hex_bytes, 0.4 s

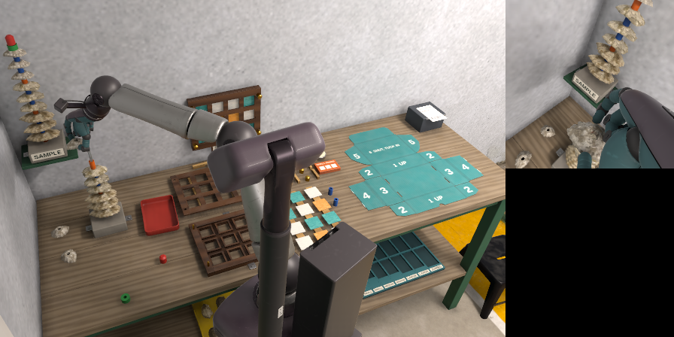R -484 765 1011, -20 96 -19, -68 0 73, 25, tips 17 20 107, 17 75 108, 6 45 63, -10 43 56, -22 42 51. Base. Camera 1152, 0 64 77, 100 -1 0

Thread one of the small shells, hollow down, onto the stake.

682A2083272E828ACFE43800800800800800800800800800800800800800800800800800800
